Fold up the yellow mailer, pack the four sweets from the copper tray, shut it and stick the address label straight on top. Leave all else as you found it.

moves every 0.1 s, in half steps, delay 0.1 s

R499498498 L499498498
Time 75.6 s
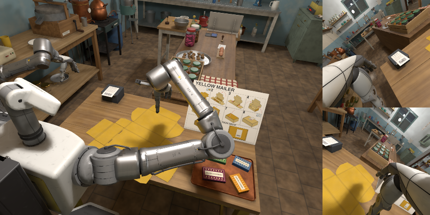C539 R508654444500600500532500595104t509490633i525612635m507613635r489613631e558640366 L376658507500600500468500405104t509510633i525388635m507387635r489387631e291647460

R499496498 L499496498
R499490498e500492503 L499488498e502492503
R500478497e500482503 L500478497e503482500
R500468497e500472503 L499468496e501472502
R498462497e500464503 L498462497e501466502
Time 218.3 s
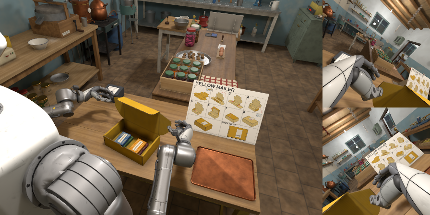C539 R525673424446534577582500558030t515527634i525574635m506573635r489574631e500684293 L439673476593534489488500401030t515472634i525427635m506426635r489425632e320663401

Le488474525
Re536486484
Re572472469
Re582464470
Re578462474
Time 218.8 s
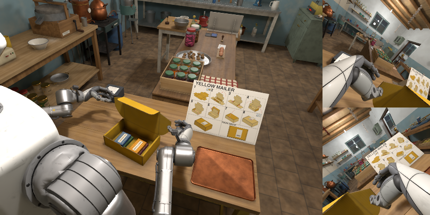C539 R525673424446535577582500558030t515527634i525574635m506573635r489574631e507681289 L439673476593534489488500401030t515472634i525427635m506426635r489425632e317658406

Re571460482
Re567458486
Re562458492
Re558458496
Re554458498
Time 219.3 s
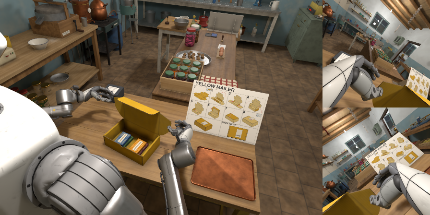C539 R525673424446535577582500558030t515527634i525574635m506573635r489574631e526671284 L439673476593534489488500401030t515472634i525427635m506426635r489425632e317658406

R494498503t500501500i500498500m500498500r500497500e541466508 L507498495t500498500i500502500m500502500r500503500
R475500521t501504500i500495500m500495500r500495500e515490528 L529498486t501495500i500505500m500504500r500506500
R462498533r500495500 L547498478m500504500r500506500
R464498527t500503501i500495500m500495500r500495500 L540498480t501496500i500505500m500504500r500506500
R475498515t500503501i500495500m500495500r500495500 L525496485t501497500i500505500m500504500r500506500
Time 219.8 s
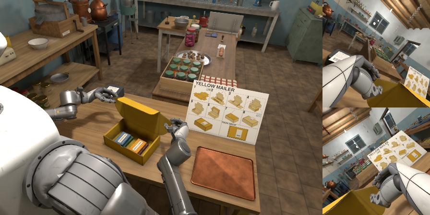C539 R520673429446534577582500558022t515531634i525569635m506569635r489569631e533666288 L446673473593534489488500401021t516468634i525431635m506430635r489431632e321661406

Rt501503500i500495500m500495500r500495500 L509496490t501497500i500505500m500504500r500506500
Rt501505500i500495500m500495500r500494500 Lt501497500i500505500m500504500r500506499
R500498497t501505500i500495500m500495500r500494500 Lt501496500i500505500m500504500r500507499
Rt501504500i500495500m500495500r500494500 Li500505500m500504500r500501500
Rt501505500i500494500m500495500r500497500 Lt500501500i500506500m500505500
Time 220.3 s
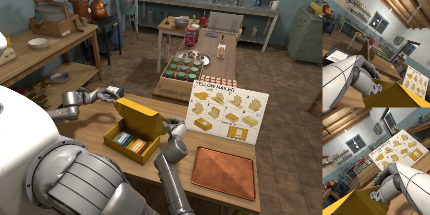C539 R517673431446534577582500558008t516536635i525561636m506561635r489561632e531667290 L448673471593534489488500401009t516463634i525439636m506437635r489440632e324663405

R497498494t500500499i500494500m500495500r500500499 L497500494500498500500i500506500m500505500
R491498486500504500500t500505499i499498499m500500499r500497499 L492500485500494500500m500505500
R482500478500510500500t501510497i499497498m500500499r500497499 L489498474500490500500t500499500i500502499m500502500r500502499
R478500477500516500500t502516495i499496497m500499498r500497499 L490498469500484500500t501493498i499504498m500500499
R476500478500522500500t501513495m500497498r500495498 L494500468500478500500t501488497i499506498m500502499r500503499
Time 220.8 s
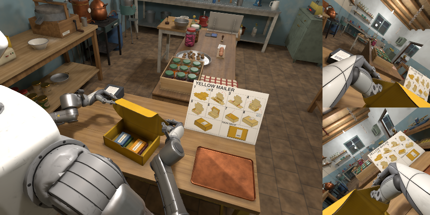C539 R515673428450535579584500554001t517539634i524555634m506558635r489561632e528670288 L447673468594534494494500400003t516464634i525446635m506442635r489438632e324666400

R475500483501528501500t501513496i499495498m500495498 L499500469500474500500t501486496i498507497m500503498
R471500487501530501500t501512496e405550508 L503502467500470500500t501489497
R466502490501532501500t500511497e400546514 L507502466501468499500t500490497i498509496m499505498r500504498
R464502492501532501500t500510497i499493497e390542521 L511502464500468497500t500491497i498510496e583552408
R463504496500532500500t500510497e392534526 L516504465499468499500t500491497i498511496e586540413
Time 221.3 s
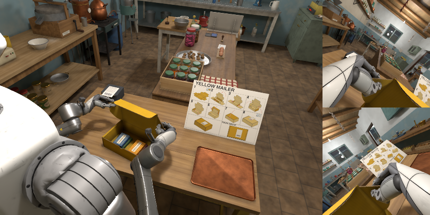C539 R510674423473534590596500529000t517542633i525556635m507558635r489559631e505682287 L446673461592534520521501402000t517459633i525445635m506443635r489440631e336681378

R463504499500530500500t500510497r500498499e416522529 L517504467500468500500t500491497r500500501e578528428
R463506501501526501500t500510497i498492497e447512528 L520506467500472500500t500491497i498510496m500503499r500499501e560518447
R463508501501522501500t500510496i498493497m499497499e468506525 L521508468500478500500t500491497m500502499e544510464
R463512499499518501500t500511496m499498499e484502520 L520512467500484500500t500490497r500501500e526506475
R462516494499512501500t500511496e493502510 L516518465500488500500t500489497m500501500e506502484
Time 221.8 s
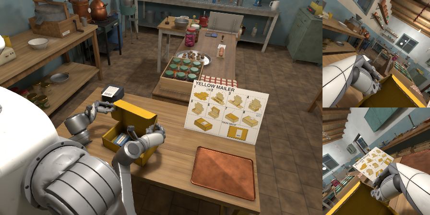C539 R502674422497534594600500503000t517541634i525558635m506557635r489556630e486688293 L448674454583534543546500411000t517460634i525443636m506444634r489441631e353687360

R461524489500504500500t500510497e491502495 L511524461t500490497e484498496
R464532483t500509497m500495498e488502478 L507532460t501488496m500503499r500501500e469494498
R468538479t501512496i498489497e489500468 L501540460t501488496e467494486
R471544476t501512496e492500465 L496546463t501488496m500505497r500501500
R476548478t501511496i497487496e494498465 L494550468t501488496r500501499
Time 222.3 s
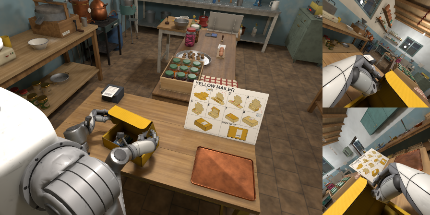C539 R495680415503533594600499497004t517542633i526563637m506561637r489556630e482688289 L446680444581533549551501414004t517459634i527438638m506440636r489442631e349687355

R482550481t501511496i497486495e493496466 L495550473t501488496
R488546483t501511496e486496471 L495546482t501488496r500501500
R491538486t501512496 L495540487t501488496r500499500e492496473
R494522495 L500524492t501488496e502498480
R496510502 Lt501488496r500501500
